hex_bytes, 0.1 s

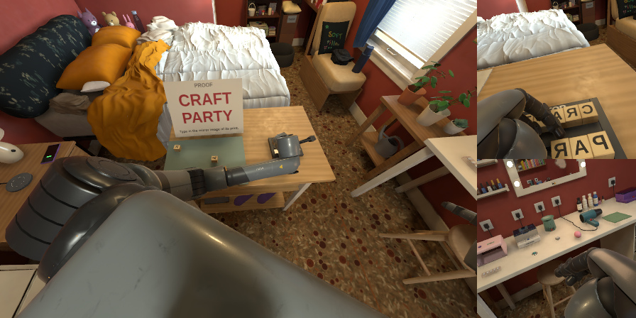R 534 369 70, 39 65 65, 83 6 -55, 96, tips 17 -13 122, 29 106 123, 6 107 125, -18 107 121. L 231 615 452, 40 92 7, 30 -6 -95, 17, tips 17 -24 123, 26 -70 125, 6 -45 64, -14 -42 56. Base. Head 27 58. Camera 1448, 0 84 54, 100 0 0

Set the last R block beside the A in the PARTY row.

800800800800800800000800800800800800800800800800800800800800800800800800800C7E800800800800800800800800800800800800800800800800800
